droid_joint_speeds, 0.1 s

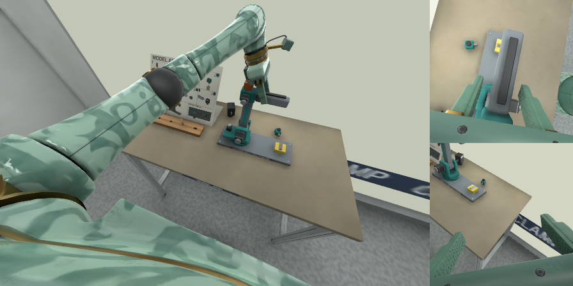R joints 143 18 98 127 32 133 122, 290 -471 352, 77 40 -50, 61 -69 38, 110. L joints 85 6 -54 49 117 -114 -14, 607 20 281, -1 -44 -90, -100 0 1, 52. Torso joints 371. Base. Head 21 52. Camera 125 26 581, 57 22 -79, 36 -93 0

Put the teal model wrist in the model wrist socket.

[0.00, 0.01, 0.00, -0.01, 0.00, 0.00, 0.00, 0.00, 0.22, 0.04, 0.01, -0.08, 0.25, -0.29, 0.15, 0.52, 0.000, 0.000, 0.000, 0.00, 0.00, 0.00]
